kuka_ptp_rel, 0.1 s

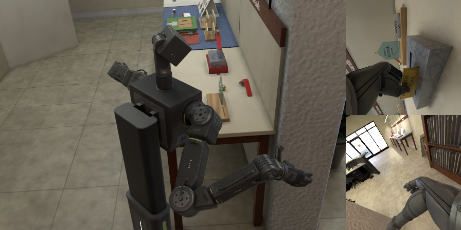R joints -55 18 82 135 80 -60 73, 233 -510 314, 79 39 -47, 27 -91 -30, 81, tips 13 -10 103, 18 89 104, 3 90 105, -11 90 102, -24 88 86. L joints 49 78 -99 88 -59 -28 91, 491 515 70, 54 57 -62, -77 64 -9, 0, tips 12 -34 105, 20 -45 106, 6 -47 105, -9 -36 47, -19 -36 43. Torso joints 867. Base. Camera -707 -1015 1246, 51 66 -55, 76 -65 -7

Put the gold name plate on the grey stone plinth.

L: PTP_REL {A1 0.00, A2 -0.02, A3 0.02, A4 0.11, A5 0.42, A6 -0.10, A7 -0.08}
